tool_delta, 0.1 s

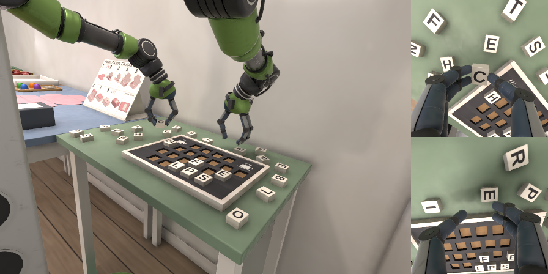R 116 235 709, 1 100 -1, 79 -1 -62, 45, tips 0 -31 145, 12 30 146, -12 30 146. L -144 219 777, -4 100 9, 100 3 7, 26, tips 0 22 145, 12 -21 146, -12 -21 147. Base. Camera 296, 3 32 95, 100 -9 0

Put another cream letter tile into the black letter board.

R517521508500500500501t500501500i500500500m500500500 L426519499500502548485t500492498i500506498m500506498 B500500500
